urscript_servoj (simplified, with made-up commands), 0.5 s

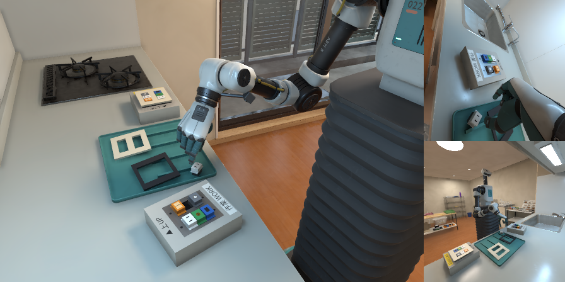R joints 6 16 115 30 -83 -35, 457 -258 94, 13 -15 -98, 75 66 0, 27, tips 15 18 125, 15 75 125, 6 44 74, -10 40 66, -22 39 59. Torso joints 439. Base. Camera 768 357 616, -42 -71 -57, -86 51 0
servoj([0.1054, 0.2870, 2.0065, 0.5257, -1.4503, -0.6046])
rq_move(184)
set_thumb([0.015, 0.018, 0.125])
set_index([0.015, 0.075, 0.125])
set_middle([0.006, 0.044, 0.074])
set_ring([-0.010, 0.040, 0.066])
set_little([-0.022, 0.039, 0.059])
set_torso([0.439])
set_base([0.000, 0.000, 0.0000])

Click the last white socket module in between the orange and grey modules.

servoj([0.0299, 0.3297, 2.0068, 0.4889, -1.3585, -0.5098])
rq_move(183)
set_thumb([0.015, 0.018, 0.124])
set_little([-0.021, 0.039, 0.059])
set_base([0.000, 0.000, 0.0001])
